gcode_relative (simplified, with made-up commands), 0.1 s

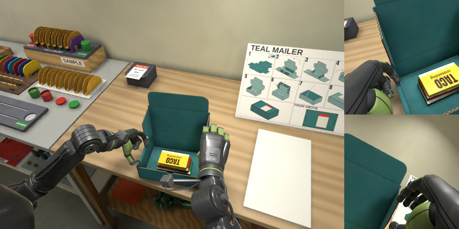R 529 -91 1017, 70 26 -67, 69 2 72, 36, tips 15 22 124, 21 73 125, 4 73 125, -13 73 122, -27 75 109. L 490 116 920, 4 -42 -91, -99 -11 1, 41, tips 15 -9 117, 15 -86 118, 6 -44 74, -10 -40 66, -21 -39 60. Base. Camera 80 -206 1580, 65 31 -69, 37 -93 -7

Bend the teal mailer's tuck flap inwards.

T1 G91 G1 X3.9 Y6.7 Z15.2 A0.2 B3.6 C1.4 S36.2
T2 G91 G1 X0.3 Y-0.3 Z-0.1 A0.0 B0.0 C0.0 S48.8
